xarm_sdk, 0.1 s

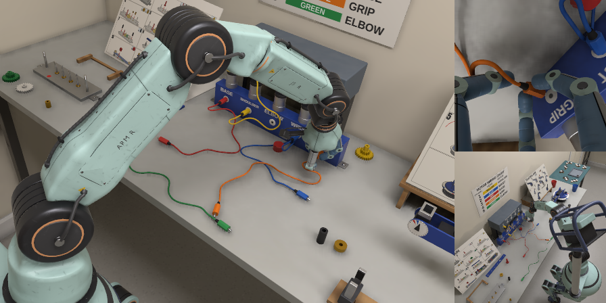R 587 -207 41, 36 7 -93, 92 16 37, 20, tips 0 -30 140, 13 3 141, -11 -1 138. Base. Camera -253 -500 729, 63 44 -64, 62 -78 8
arm.set_servo_cartesian([587.2, -207.5, 40.7, 158.5, -0.1, 100.2])
arm.set_gripper_position(122)
arm.move_thumb(0.0, -29.5, 140.3)
arm.move_index(13.4, 2.8, 140.7)
arm.move_middle(-11.3, -0.6, 138.1)
base.move(0.0, 0.0, 0.0)

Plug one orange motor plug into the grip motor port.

arm.set_servo_cartesian([593.5, -207.5, 40.7, 158.9, 0.0, 100.4])
arm.set_gripper_position(31)
arm.move_thumb(0.0, -29.7, 140.3)
arm.move_index(-0.4, -0.2, 132.6)
arm.move_middle(-0.1, 0.1, 132.9)
base.move(-0.1, 0.0, 0.0)
